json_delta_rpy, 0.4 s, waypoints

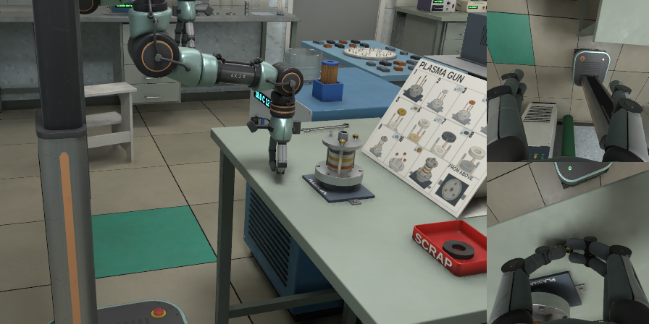R 386 -212 15, 0 0 -100, 26 96 0, 2, tips 0 -11 129, 12 7 131, -12 8 131. L 276 291 225, 0 0 -100, 0 -100 0, 126, tips 0 75 145, 12 -74 147, -12 -74 147. Base. Camera -148 -1393 554, 32 87 -37, 94 -33 4

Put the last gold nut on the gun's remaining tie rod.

{"right": {"position": {"x": 11.1, "y": -6.6, "z": 121.5}, "grip": 0.00, "thumb": {"thumb_x": 0.0, "thumb_y": 4.9, "thumb_z": -2.6}, "index": {"index_x": 0.0, "index_y": -5.0, "index_z": -3.0}, "middle": {"middle_x": 0.0, "middle_y": -4.0, "middle_z": -2.5}}, "left": {"position": {"x": -0.3, "y": 0.2, "z": 0.0}, "rotation": {"roll": 0.1, "pitch": 0.0, "yaw": 0.0}}, "base": {"forward": 0.0, "left": 0.1, "turn_left": 0.0}}
